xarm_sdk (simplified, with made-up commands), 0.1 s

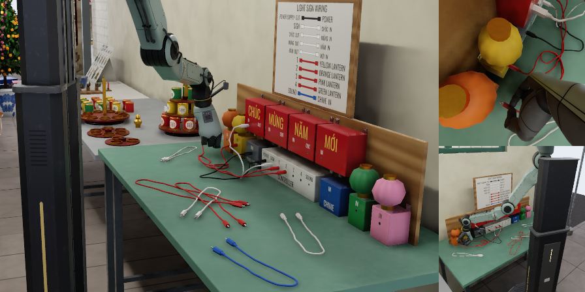R 319 575 39, -2 67 -74, 28 -71 -65, 0, tips 22 44 129, 25 66 131, 8 54 77, -14 52 68. Base. Camera 313 -1598 546, 1 97 -23, 100 -1 2
arm.set_servo_cartesian([319.1, 575.4, 39.3, -138.9, -9.9, 12.7])
arm.set_gripper_position(0)
arm.move_thumb(22.1, 44.0, 129.1)
arm.move_index(25.0, 65.6, 131.5)
arm.move_middle(8.2, 54.2, 76.6)
arm.move_ring(-13.6, 51.8, 68.3)
base.move(0.0, 0.0, 0.0)

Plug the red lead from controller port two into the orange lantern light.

arm.set_servo_cartesian([334.4, 581.8, 38.4, -139.0, -9.8, 12.7])
arm.set_gripper_position(1)
arm.move_thumb(27.1, 65.4, 116.1)
arm.move_index(29.0, 46.1, 117.4)
arm.move_middle(8.2, 53.9, 76.8)
arm.move_ring(-13.6, 51.4, 68.6)
